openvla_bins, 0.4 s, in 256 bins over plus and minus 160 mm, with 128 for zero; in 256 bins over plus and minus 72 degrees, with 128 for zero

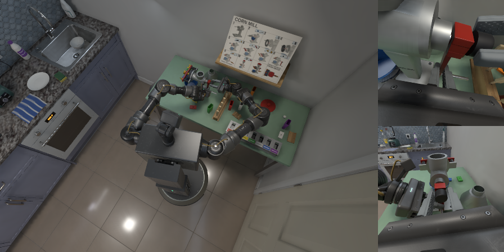R 187 -342 1552, -80 -33 51, 46 -88 15, 34. L 158 -319 1640, 42 -46 78, 88 43 -22, 9. Base. Camera 1489, -5 -38 -92

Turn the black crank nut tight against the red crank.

127 135 139 128 128 128 80 128 128 128 128 128 128 14 128 128 128
